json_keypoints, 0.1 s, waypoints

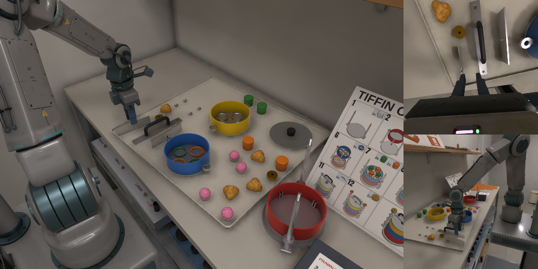R 345 315 73, 0 0 -100, -8 -100 0, 24. Base. Camera 55 -482 668, 45 62 -64, 79 -62 -5
{"arm": {"points": [344.6, 315.4, 193.3, 346.5, 337.3, 73.2, 343.0, 293.3, 73.3]}, "base": [0.0, 0.0, 0.000]}

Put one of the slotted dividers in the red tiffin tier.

{"arm": {"points": [338.3, 339.5, 190.3, 340.2, 362.6, 70.5, 335.7, 318.6, 70.1]}}
